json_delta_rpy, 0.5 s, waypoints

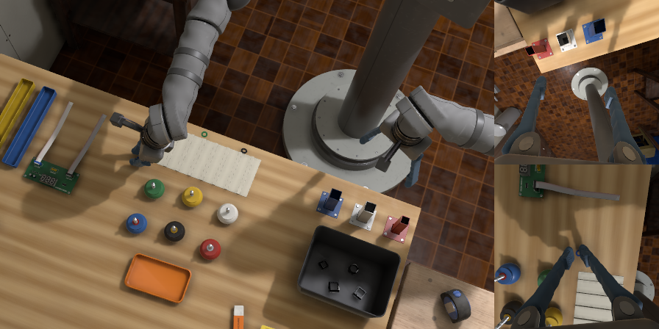R 755 -347 27, 16 -33 -93, -89 -46 1, 12. L 472 158 150, 0 0 -100, -24 -97 0, 124. Camera 1110 132 1492, -31 -16 -94, -55 83 4

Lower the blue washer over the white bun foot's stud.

{"right": {"position": {"x": 1.7, "y": -4.0, "z": -14.4}, "rotation": {"roll": -0.2, "pitch": -0.4, "yaw": 0.1}}, "left": {"position": {"x": -0.1, "y": 0.1, "z": 0.1}}}
